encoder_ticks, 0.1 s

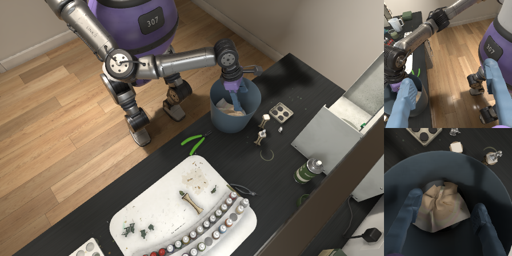R joints 67 -1 -66 63 -133 78 27, 619 60 149, 35 20 -91, 49 -87 0, 75. L joints 52 53 -19 111 -51 89 -31, 388 199 432, -15 -87 -46, -99 10 13, 100. Torso joints 238. Camera 899 -431 862, -37 33 -87, 65 76 1
2806,2038,1294,2765,537,2931,2358,75,2641,2650,1829,3309,1470,3061,1693,100,238

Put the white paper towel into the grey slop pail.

2829,2076,1309,2868,541,2976,2399,84,2642,2650,1828,3310,1470,3061,1694,100,238
